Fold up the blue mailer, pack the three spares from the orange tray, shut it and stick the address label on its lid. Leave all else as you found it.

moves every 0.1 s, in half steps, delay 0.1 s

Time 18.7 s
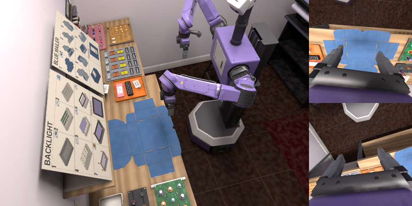C555 R530743515500600500511500401094e557684594 L502745411500600500511500401094e584699391

hold
R500494500 L500494500
R500482500e500482500 L500482500e500482500
R500462500e500464500 L500462500e500464500
R500444500e503448500 L500444500e501446501
R501436501e503442500 L501436501e500440503
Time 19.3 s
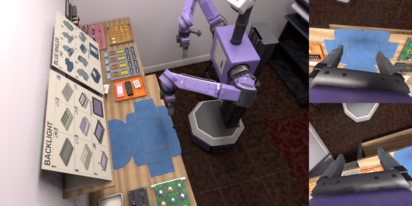C555 R529738515500600500511500401094e557680594 L502740411500600500511500401094e584694392

R501436501e503442500 L501436501e500440503
R500440500e501442499 L500440500e500442500
R500448500e500444500 L500448500e500446497
R500462500e496452501 L500460500e500454494
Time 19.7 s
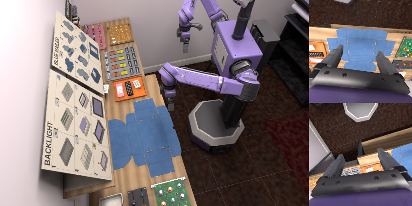C555 R530729515500600500511500401094e557670594 L502731411500600500511500401094e584685392

Le499472496
hold
hold
hold
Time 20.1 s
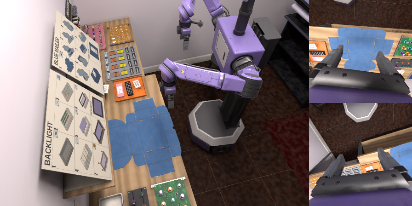C555 R530726515500600500511500401094e556666594 L502727411500600500511500401094e584681391

hold
hold
R500498500 B499500502
B494500509
B486500521
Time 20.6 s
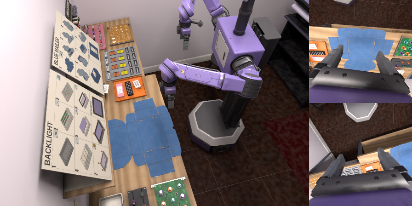C555 R530726514500600500511500401094e557666594 L504727410500600500511500401094e586681391

L506498497 B478499535
B470499547
R508496497 B463498556
L507498499 B458498563
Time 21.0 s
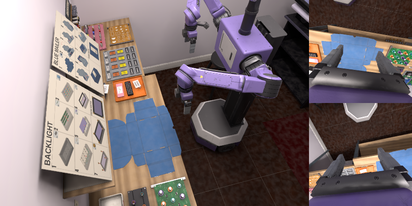C555 R542726504500600500524500403094e558666587 L529727398500600500524500403094e613681390

R503498500 B454497570
B451497575
B449496578
B449496578
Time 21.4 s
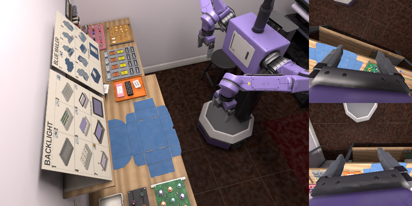C555 R568725490500600500547500412094e563666576 L583727384500600500547500412094e659681396

R501500501 L501498501 B450496575
B452497570
B456497565
B462498558
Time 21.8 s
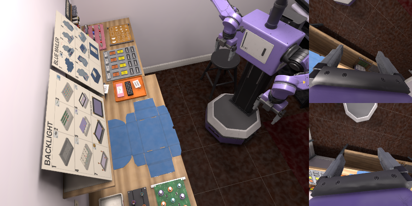C555 R590725485500600500563500422094e570666567 L624727383500600500563500422094e703681411

B468498549
B475499537
R494502500 L493502499 B483499525
B492499512
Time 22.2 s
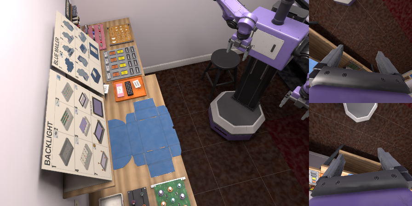C555 R605725484500600500572500430094e574666562 L650727387499600500572500430094e725681424

R493502501 L490502499 B500499508
B510499513
L494502497 B521500526
L499502496 B532501541
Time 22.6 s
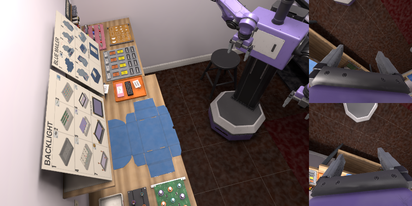C555 R603725480500600500574500433094e571666557 L652727384500600500574500433094e726681423

L501504493 B541502554
R500502492 B549502562
B555503568
L501500499 B560504575
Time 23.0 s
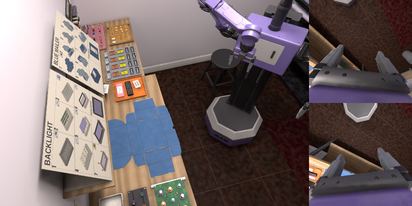C555 R601725453500600500584500446094e557666523 L666727366500600500584500446094e732681417

R500500497 B563505580
B565505581
B565505580
B563505577
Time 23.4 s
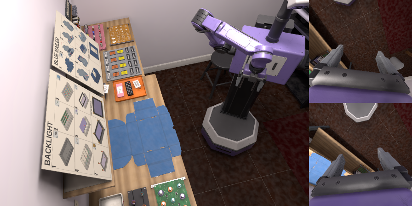C555 R608726411500600500595500470094e546666474 L692727345500600500595500470094e741681412

B560505573
B554504565
B547503556
B539503546
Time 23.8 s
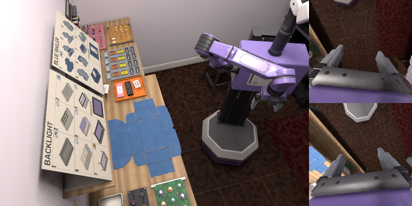C555 R618726385500600501599500487094e547666431 L712727334500600500599500486094e750681409

B530502535
L499498504 B520502521
L496498504 B509501508
R496498507 L493496504 B503501499
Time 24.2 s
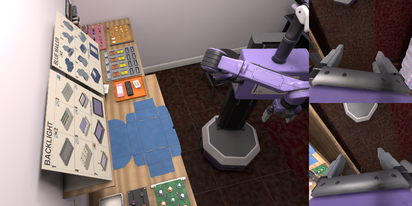C555 R623726374500600501600500494094e549666414 L722728330500600500600500494094e754681408

B501501490
B503501483
B505501474
B507501466
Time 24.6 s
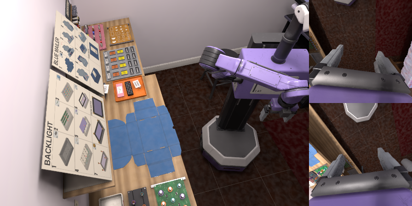C555 R619725375500600500599500490094e547666418 L715727327500600500599500489094e751681402

R497500497 L499502496 B508501457
B509501450
L496498501 B510501443
B512500437
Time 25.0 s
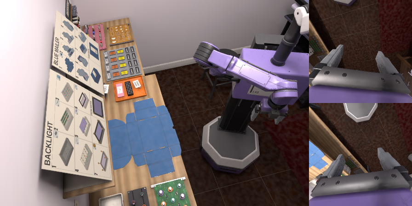C555 R607725375500600500597500476094e541666428 L695727314500600500597500476094e741681384

B513500430
L497500497 B514500425
R497500500 B515500420
R497500503 B516500416
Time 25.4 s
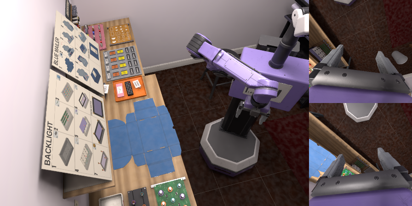C555 R589725379500600500590500457094e536666444 L663727301500600500590500457094e722681360

B516500412
B517499410
L499500501 B517499408
B517499408
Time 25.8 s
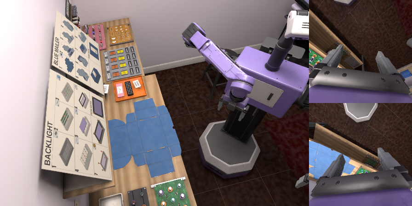C555 R569725388500600500577500436094e533666464 L622727294500600500577500436094e693681337

B517499409
B517499411
B516499413
B515499416
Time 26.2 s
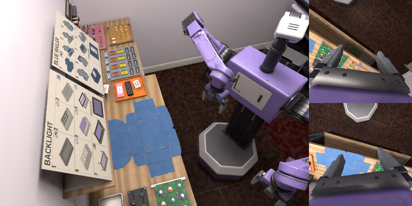C555 R552726402500600500559500419094e536666484 L580727298500600500559500419094e660681322

B515499420
B514499426
B513500432
B512500438
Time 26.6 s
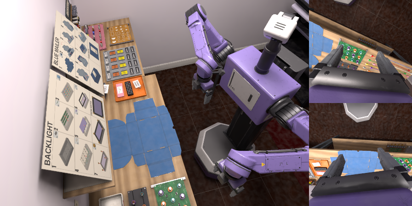C555 R540726417500600500541500409094e542666501 L546727310500600500541500409094e629681316

B511500444
B510500451
L503500500 B508500460
B506500468
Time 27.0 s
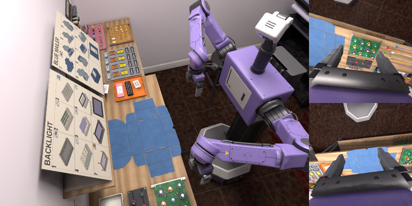C555 R534726428500600500527500404094e548666511 L525727321500600500527500404094e608681316

L503500497 B504500477
R503498497 L504498499 B503500486
L504498496
hold
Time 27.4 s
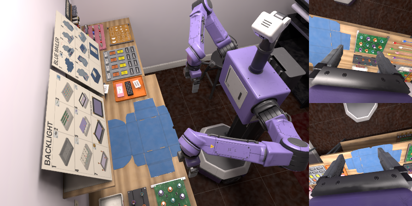C555 R533725432500600500522500403094e551666514 L518727326500600500522500403094e601681316

hold
hold
hold
hold
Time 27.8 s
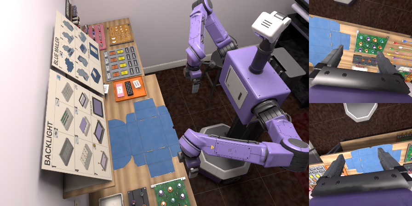C555 R533725432500600500523500403094e550666514 L519727325500600500523500403094e602681316

hold
L496508501
L487528507496498501500e489512494
L472558517490498504500e476526490
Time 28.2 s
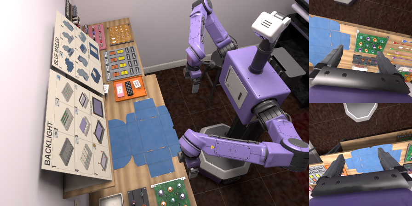C555 R533725432500600500523500403094e550666514 L518728325500600500523500403094e601681316

L455590528487496510500e465542484
L441614540486498517500e458558480
L434626552487498524500e455570477
L434626564489500531500e459578476
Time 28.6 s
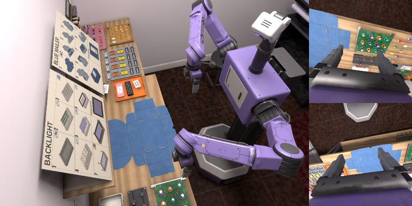C555 R533725432500600500523500403094e550666514 L510745331493599492525494403094e595689313

L438614571494502537500e466580477
L445596572500504537500e476578479
L455572565504504535500e487566482
L467550552506504528500e494550486
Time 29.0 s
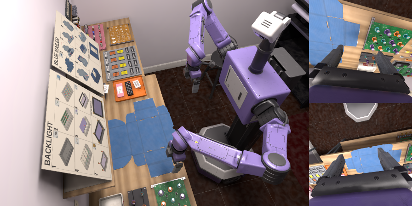C555 R533725432500600500523500403094e550666514 L501761342475596490524496403094e589701310

L482528533e497532492
L492512517503502511500
hold
hold
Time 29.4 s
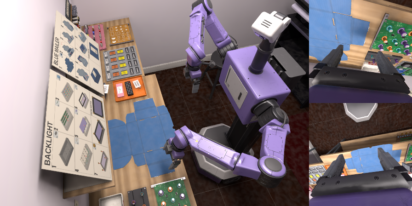C555 R533725432500600500523500403094e550666514 L498765346467594492523500403094e589705309

hold
hold
R497500500
R484504501497500503500
R455514503494500506500e479520513 L500500500
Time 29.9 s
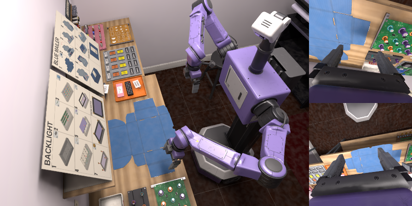C555 R532726432499600500523500403094e550666514 L498765346466594492523500403094e589705309

R417528507489500511500e463540523
R378546514484500516500e448560533
R346566527483500520500e442578541
R323586541484500524500e441592548
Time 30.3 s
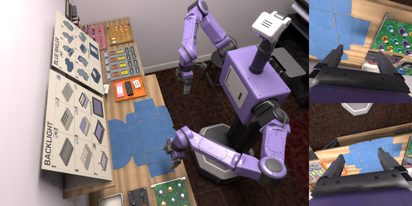C555 R512733434491599492523494403094e543674518 L498765346466594492523500403094e589705309

R315606561489500528500e448602552
R318620578494502531500e456608555
R335626592500502531500e469604554
R361622596504502527500e480594551
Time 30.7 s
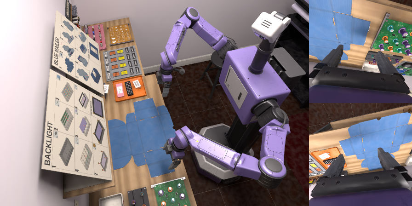C555 R487749444478597488524493403094e535691526 L498765346466594492523500403094e589705309

R393606590507502524500e490580544
R426580571507502518500
R458550545
R480524523
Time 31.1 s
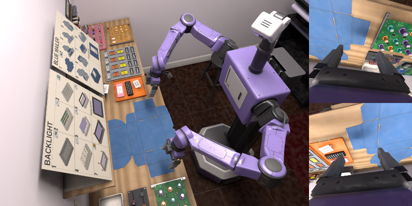C555 R472764457468594492523499403094e534702532 L498765346466594492523500403094e589705309

hold
R499502501501500501500
hold
hold
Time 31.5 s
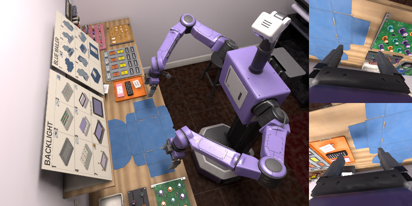C555 R471765457467594492523500403094e534702532 L498765346466594492523500403094e589705309

R459522493500500500479 L459522493500500500478
R417544484500498500460e462524450 L417544484500500500460
R381562477500498500471e448536425 L383562476500500497460
R368572473500498500476e445550414 L367572475500500497468
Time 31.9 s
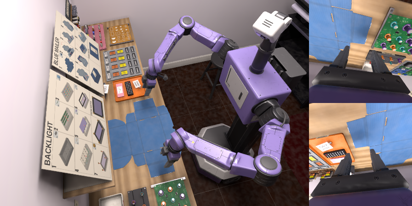C555 R459771455467594492524500403037e529705526 L486772344467594492523500403039e581707313

R370578475 L371578476500500500500
R384584477 L385584479
R412602483 L415602483e428568558
R443616489 L443616489e448568547
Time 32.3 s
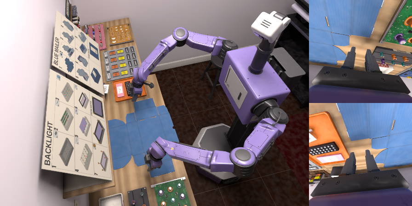C555 R442783452468594492524500403030e521714511 L469784340468594492523500403030e566714324

R469594494 L470594493e470556527
R486556497 L489556497
hold
hold
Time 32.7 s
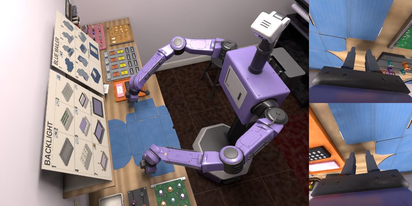C555 R438796451467594492524500403030e520721506 L466796340467594492523500403030e563721327

R503500500
hold
R500510500 L497510500
R500524500 L497524500
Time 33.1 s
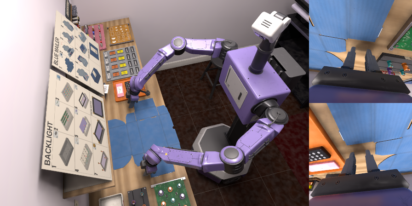C555 R438796451467594492524500403030e520721506 L466796340467594492523500403030e563722327

R500534500 L497534500
R500536500 L499536499
R499528501 L500530500
R499520501 L500520500
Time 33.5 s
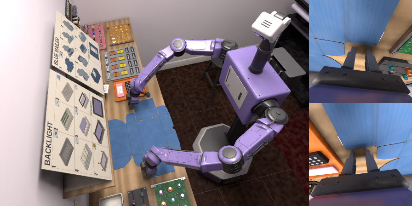C555 R438801451467594492524500403030e520723504 L465801340467594492523500403030e562724328

R500518500 L500518500
hold
hold
hold
R506510500 L507510501
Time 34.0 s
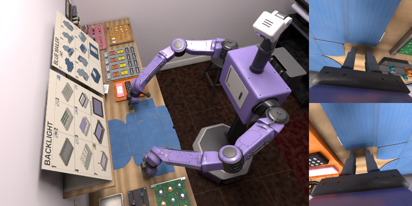C555 R438801451466594491524500403030e520723504 L465801340466594492523500403030e562724328

R514502503 L514502503
R530500507e507492535 L530500507
R549500513e510488547 L545500511
R569500518501502499500 L565500517e537484460
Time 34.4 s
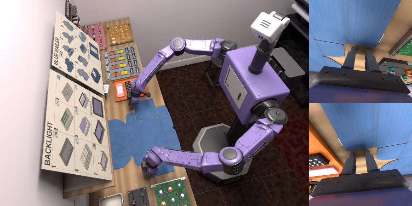C555 R441801451466594492524500403030e520722508 L468801340466594492524500403030e564722325

R582500523 L575500521e544482456
R586500524 L579500523500502500500e550482453
R586500524500502497500 L578500521e548482458
R578500521 L569500521501502499500e540488466
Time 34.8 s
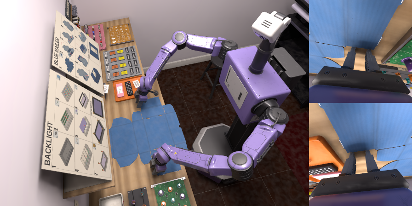C555 R454800455466594492523500403030e524718519 L480801343466594492523500403030e572719318

R566500518 L558500518
R542500511 L537500511500502497500
R523502506 L520502506
hold
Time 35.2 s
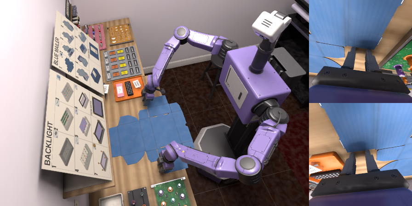C555 R463800457466594492522500403030e526716525 L488800346467594492522500402030e576718315

hold
L500502500500500500500
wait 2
L500500500
R497496494500500497500 L493488513501500496504
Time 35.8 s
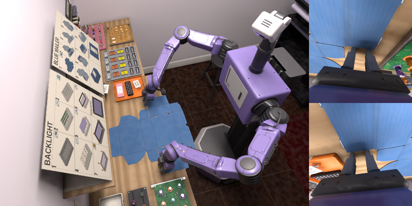C555 R463801458467594492522500403030e526716525 L488801346467594492522500402030e576718315

R497490483499500490500 L482464538501500490500
R494482472499500482503 L467454572504500482508
R494478466499500479500 L459466606506500475500e421488579
R493482462499498473503 L456484629507500467506e407504605
